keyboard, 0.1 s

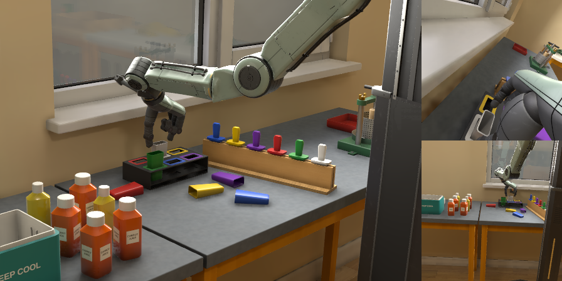R -126 591 1953, -12 98 16, 69 -3 72, 40, tips 19 15 149, 20 96 150, 8 53 82, -13 49 74. Base. Camera 702, 1 29 96, 100 -3 0

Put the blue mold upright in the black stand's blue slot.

> d11 r6 s9 k1 q2 middle 0 0 3 ring 0 0 1
